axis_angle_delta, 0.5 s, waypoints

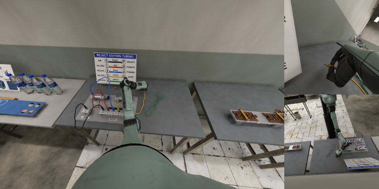R 773 -211 56, 26 -26 -93, 2 -96 28, 0, tips 23 43 128, 25 67 131, 8 54 76, -14 52 68. Base. Head -15 48. Camera 106 -20 737, 65 -17 -74, -26 -97 0

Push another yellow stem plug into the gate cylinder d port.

position: -1.3 0.3 4.6; rotation: -0.33 0.31 0.89 31.8; thumb: 0.3 2.3 -1.4; index: 0.4 -2.1 -1.5; middle: 0.0 0.0 0.0; ring: 0.0 0.0 0.0
base: 0.0 0.0 0.0
